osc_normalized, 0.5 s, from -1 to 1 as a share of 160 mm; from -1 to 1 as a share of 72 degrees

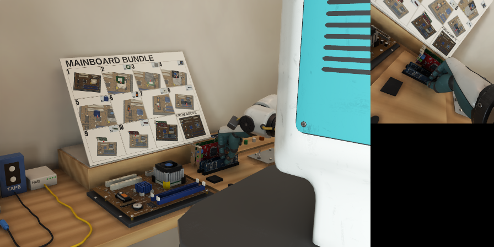R 525 -503 40, 21 -5 -98, 95 -22 22, 0, tips 15 39 125, 17 55 126, 6 44 74, -10 41 66, -21 39 59. Base. Camera -104 389 432, 64 -73 -26, -75 -66 1

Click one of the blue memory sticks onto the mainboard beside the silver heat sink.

[0.001, -0.001, 0.064, 0.000, 0.000, 0.000, 1.00, -0.001, 0.049, -0.013, 0.004, -0.052, -0.013, 0.000, 0.000, -0.019, 0.000, 0.001, -0.014, -0.004, 0.000, -0.014, 0.000, 0.000, 0.000]
